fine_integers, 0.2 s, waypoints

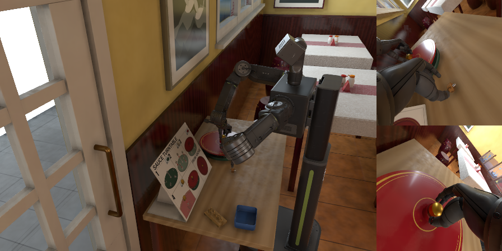R 409 6 91, -1 0 -100, -4 -100 0, 39, tips 13 13 104, 20 65 105, 5 65 106, -8 34 55, -18 33 50. L 269 192 63, 0 0 -100, -23 97 0, 24, tips 12 -14 105, 13 -65 105, 5 -37 62, -8 -34 56, -18 -33 50. Base. Camera -182 1426 994, 44 -76 -47, -87 -49 -3
40889,609,9068,31405,-693,-111,3948,1263,1322,10437,1997,6537,10545,469,6522,10573,-792,3431,5509,-1800,3276,4984,26936,19197,6349,3571,-31205,-39,2435,1228,-1387,10480,1308,-6473,10511,529,-3691,6195,-814,-3408,5553,-1829,-3301,4995,0,0,0

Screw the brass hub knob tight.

40890,814,9104,30532,7388,7,3881,1259,1428,10437,1998,6445,10546,519,6425,10571,-794,3441,5518,-1787,3280,4946,26924,19212,6337,3573,-31210,-34,2437,1235,-1377,10481,1311,-6476,10510,530,-3692,6205,-816,-3419,5555,-1802,-3309,4933,6,-6,0
